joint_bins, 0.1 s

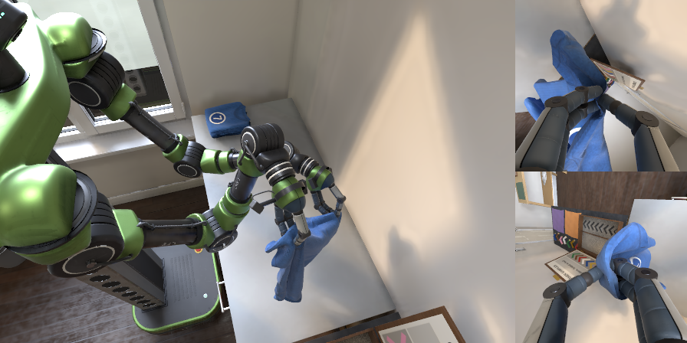R joints -17 33 127 -90 -104 -166, 487 -293 1308, 6 -60 -80, -25 76 -60, 0, tips 0 -4 141, 12 6 144, -12 7 145. L joints -23 27 86 65 -37 145, 668 -191 1141, 25 -80 -54, 56 -34 75, 0, tips 0 5 142, 12 -7 145, -12 -7 145. Torso joints 688. Base. Camera 342 -490 1925, 15 54 -83, 97 -25 1

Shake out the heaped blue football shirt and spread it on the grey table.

130 124 133 130 129 126 0 128 128 128 128 128 128 128 128 128 125 135 121 128 124 121 0 128 128 128 128 128 128 128 128 128 128 128 128 128
